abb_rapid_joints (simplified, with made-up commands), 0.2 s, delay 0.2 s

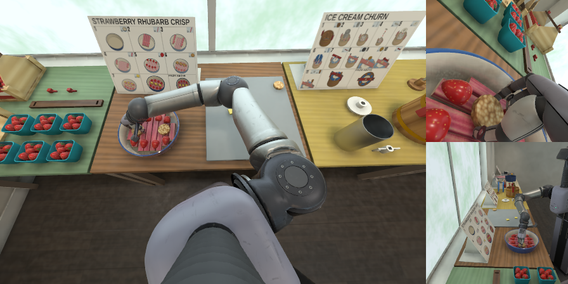R joints 80 16 85 89 -123 -49 38, 509 144 35, 2 2 -100, 69 72 3, 30, tips 12 9 105, 13 65 105, 6 38 53, -8 36 47. Torso joints 713. Base. Head -26 67. Camera 103 -26 582, 35 -17 -92, -44 -90 0
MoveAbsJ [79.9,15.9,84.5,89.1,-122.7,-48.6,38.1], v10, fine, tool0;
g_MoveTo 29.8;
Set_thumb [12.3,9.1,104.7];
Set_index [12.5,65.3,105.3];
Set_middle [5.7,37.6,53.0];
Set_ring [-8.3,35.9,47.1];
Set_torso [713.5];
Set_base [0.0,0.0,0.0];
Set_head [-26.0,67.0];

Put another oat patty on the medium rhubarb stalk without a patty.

MoveAbsJ [80.3,15.9,84.7,89.3,-122.3,-49.0,38.1], v10, fine, tool0;
g_MoveTo 30.1;
Set_thumb [12.2,7.5,104.7];
Set_index [12.6,65.5,105.4];
Set_middle [5.7,37.1,53.6];
Set_ring [-8.3,35.5,47.4];
Set_base [-0.1,-0.1,0.0];
Set_head [-26.0,66.8];
